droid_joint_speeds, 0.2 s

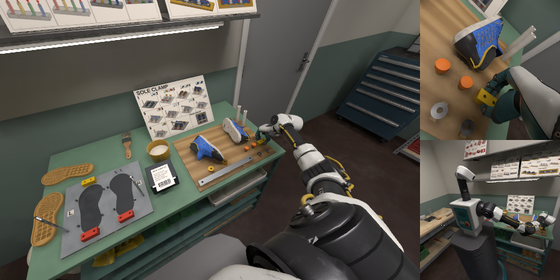R joints 17 52 62 67 -56 -31, 454 -615 31, 0 0 -100, 100 6 0, 19, tips 16 29 124, 24 63 125, 6 62 125, -10 40 61, -21 40 55. Torso joints 416. Base. Head -30 45. Camera 65 -47 670, 61 -35 -71, -50 -87 0

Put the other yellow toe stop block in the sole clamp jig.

[-0.01, 0.16, 0.35, -0.07, -0.29, 0.38, 0.96, 0.000, 0.000, 0.000, 0.000, 0.000, 0.000, 0.000, 0.000, 0.000, 0.000, 0.000, -0.007, -0.003, -0.004, -0.007, 0.000, 0.000, 0.000, 0.00, 0.00, 0.00]
